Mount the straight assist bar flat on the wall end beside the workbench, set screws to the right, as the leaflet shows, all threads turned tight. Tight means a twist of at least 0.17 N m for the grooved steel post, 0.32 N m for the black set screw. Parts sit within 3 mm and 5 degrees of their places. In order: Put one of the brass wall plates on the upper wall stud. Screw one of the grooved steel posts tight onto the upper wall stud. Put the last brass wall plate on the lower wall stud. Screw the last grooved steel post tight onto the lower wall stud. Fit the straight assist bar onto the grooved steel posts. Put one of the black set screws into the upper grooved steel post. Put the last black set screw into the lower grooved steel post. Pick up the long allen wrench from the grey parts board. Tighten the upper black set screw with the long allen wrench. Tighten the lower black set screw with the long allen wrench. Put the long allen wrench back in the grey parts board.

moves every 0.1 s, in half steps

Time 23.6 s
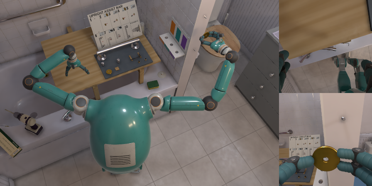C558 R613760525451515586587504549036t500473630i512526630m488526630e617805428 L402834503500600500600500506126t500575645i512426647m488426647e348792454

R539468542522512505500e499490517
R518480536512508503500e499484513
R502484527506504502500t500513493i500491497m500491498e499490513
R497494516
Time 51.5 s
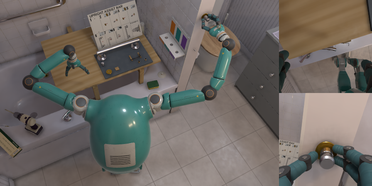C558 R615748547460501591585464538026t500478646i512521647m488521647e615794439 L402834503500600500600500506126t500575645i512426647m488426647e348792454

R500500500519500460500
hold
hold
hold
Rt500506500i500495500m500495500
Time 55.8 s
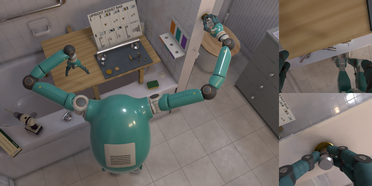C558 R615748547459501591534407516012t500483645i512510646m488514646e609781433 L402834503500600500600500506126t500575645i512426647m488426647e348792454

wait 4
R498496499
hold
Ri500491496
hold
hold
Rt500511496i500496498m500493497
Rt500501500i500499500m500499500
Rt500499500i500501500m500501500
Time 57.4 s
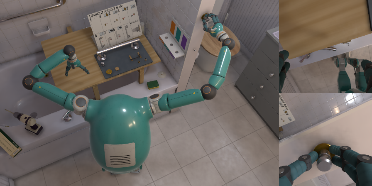C558 R614747547459501591534407516023t500477646i512516646m488519647e609781433 L402834503500600500600500506126t500575645i512426647m488426647e348792454

Ri500506501
R500502500510500476500t500501500
R502502501530500434500
R502502501542500405500
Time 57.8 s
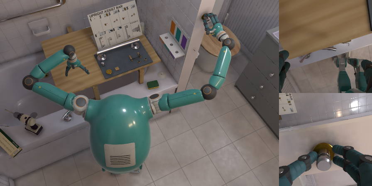C558 R615748547458501591503400502026t500477645i512520647m488521647e610782434 L402834503500600500600500506126t500575645i512426647m488426647e348792454

R502502501546502396500
R502500501549502395500t500501500
R502500501549500393500
R502500501548500392500e509522515
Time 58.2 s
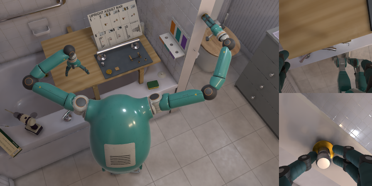C558 R615748547458501591439425473027t500477646i512520647m488521647e612786435 L402834503500600500600500506126t500575645i512426647m488426647e348792454

R502498501547500394500t500502500
R500498500547500394500
R500500500547502394500t500501500
R500500500547500394500
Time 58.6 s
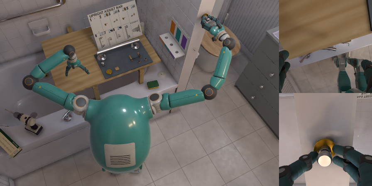C558 R615748547459502591410513459025t500478646i512520647m488521647e613789438 L402834503500600500600500506126t500575645i512426647m488426647e348792454

R500500500547500394500t500499500
R500500500549500393500
R500498500549500393500
R500498500547500394500
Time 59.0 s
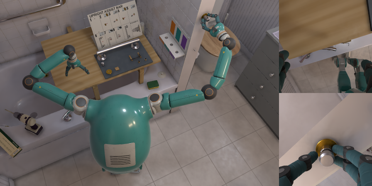C558 R615747547459502591444578473026t500478646i512520647m488521647e614790439 L402834503500600500600500506126t500575645i512426647m488426647e348792454

R500500500547502394500
R498500499549500395500
R499498497549500393500e505512504
R498500499548500392500
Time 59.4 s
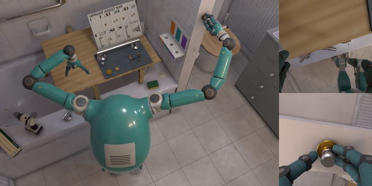C558 R615747547459502591528595511026t500478646i512521647m488521647e614792439 L402834503500600500600500506126t500575645i512426647m488426647e348792454

R497500501547500394500
R497502501547500394500
R498500499549500393500
R501500498549500393500
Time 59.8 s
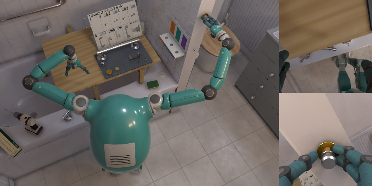C558 R614747547459502591585538537026t500478646i512521647m488521647e615793440 L402834503500600500600500506126t500575645i512426647m488426647e348792454

R501500498549502395500
R500502500549502395500
R500502500547500394500
R500502500536500415500
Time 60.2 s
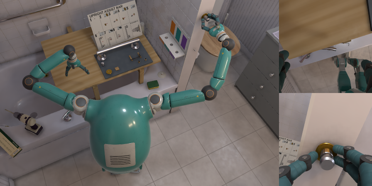C558 R614747547459501591582456537026t500478646i512521647m488521647e615794440 L402834503500600500600500506126t500575645i512426647m488426647e348792454

R500502500518500458500
hold
hold
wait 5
Rt500506500i500495500m500495500
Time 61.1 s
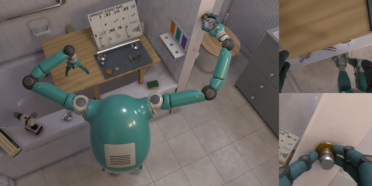C558 R614748547459501591577446535026t500478646i512521647m488521647e615794440 L402834503500600500600500506126t500575645i512426647m488426647e348792454

hold
Ri500495500m500495500
Rt500503500i500495500m500499500
Rt500500499i500495500
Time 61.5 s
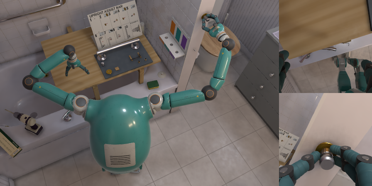C558 R614748547459501591577446535017t500482646i512515647m488518647e615794440 L402834503500600500600500506126t500575645i512426647m488426647e348792454

Ri500495500
R501500503i500494500
Rt500505499i500497499m500496499
R500502500t500512496i500494497m500492497
R500502500t500513496i500493496m500491497
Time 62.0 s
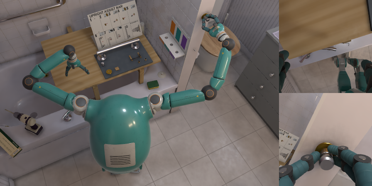C558 R614748547459501591577446535015t500483645i512512647m488517647e615794440 L402834503500600500600500506126t500575645i512426647m488426647e348792454

R500500500490500524500t500513495i500491496m500490496
R502500501470500566500t500513495i500491496m500489496e499502502
R502500501458500595500m500488496
R502500501453500606500t500514494i500491496m500487495
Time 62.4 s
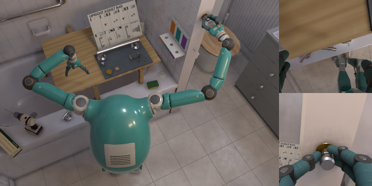C558 R614747547460501592591489540013t500484645i512511646m488518647e615794440 L402834503500600500600500506126t500575645i512426647m488426647e348792454

R500500500451498607500t500515494i500489496m500485495
R500502500451498607500t500517492i500488495m500484494
R498502499451500605500t500518492i500487495m500483494e500498500
R498502499453500606500
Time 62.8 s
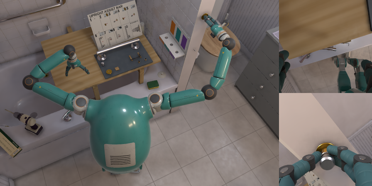C558 R615747547460502592567569528012t500485645i512510646m488518647e615793440 L402834503500600500600500506126t500575645i512426647m488426647e348792454

R496502498452498608500
R494500498451498607500
R494500498451498607500
R493498497453498606500
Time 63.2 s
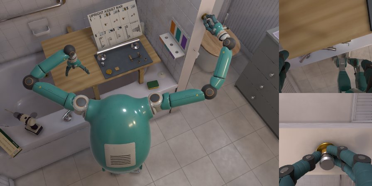C558 R616748548460503592495600495012t500485645i512510646m488517647e614791440 L403834504500600500600500506126t500575645i512426647m488426647e348792454

R493498497453498606500e499498497
R493496497452498608500e498496499
R491496496454498609500e499496493
R491494496455500607500e499494493
